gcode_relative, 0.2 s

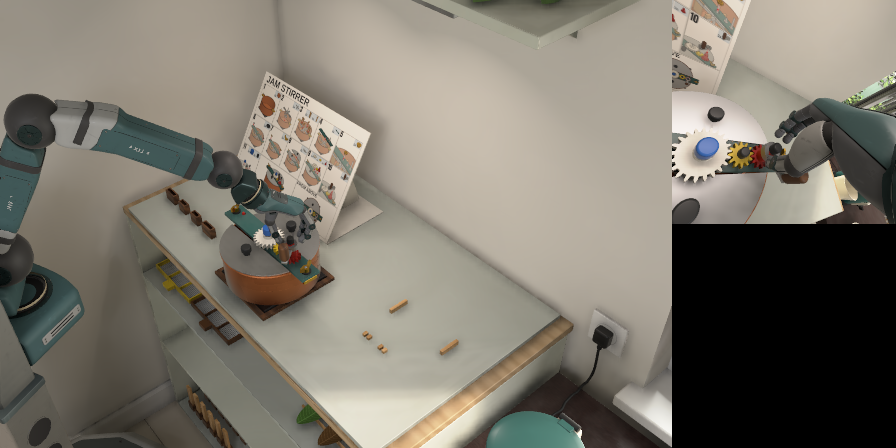R 412 -469 196, 1 -2 -100, 58 -81 2, 32, tips 15 23 125, 24 69 126, 6 71 126. Base. Camera -647 -1158 1270, 68 37 -64, 45 -89 -4

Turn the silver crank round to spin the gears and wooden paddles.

G91 G1 X0.0 Y0.0 Z0.0 A0.0 B0.0 C0.0 S31.8
